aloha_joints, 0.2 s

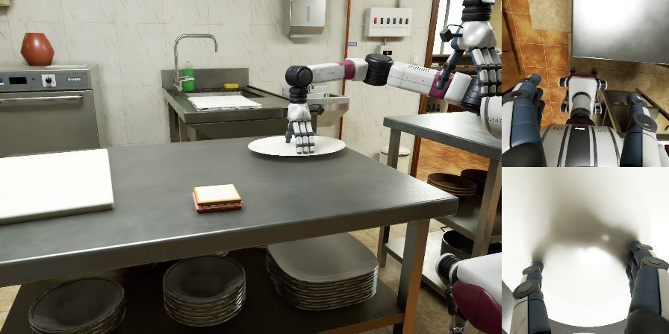R joints 133 51 62 65 107 85 100, 685 -463 374, 1 1 -100, 0 100 1, 126, tips 0 -77 144, 23 74 146, 0 74 146, -23 74 147. L joints 157 15 87 93 134 96 -11, 459 -2 609, 0 0 -100, 0 -100 0, 126, tips 0 76 145, 23 -74 147, 0 -74 147, -23 -74 147. Torso joints 100. Camera 1223 732 701, -28 -91 -30, -95 30 0
[2.735, 0.261, 1.514, 1.627, 2.346, 1.676, -0.184, 1.00, 0.000, 0.076, 0.145, 0.023, -0.074, 0.147, 0.000, -0.074, 0.147, -0.023, -0.074, 0.147, 2.318, 0.890, 1.075, 1.129, 1.875, 1.489, 1.738, 1.00, 0.000, -0.077, 0.144, 0.023, 0.074, 0.146, 0.000, 0.074, 0.146, -0.023, 0.074, 0.147, 0.100]

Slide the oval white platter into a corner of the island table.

[2.744, 0.249, 1.518, 1.612, 2.348, 1.684, -0.183, 1.00, 0.000, 0.076, 0.145, 0.023, -0.074, 0.147, 0.000, -0.074, 0.147, -0.023, -0.074, 0.147, 2.306, 0.904, 1.068, 1.083, 1.870, 1.485, 1.682, 1.00, 0.000, -0.075, 0.145, 0.023, 0.074, 0.147, 0.000, 0.074, 0.147, -0.023, 0.074, 0.147, 0.098]
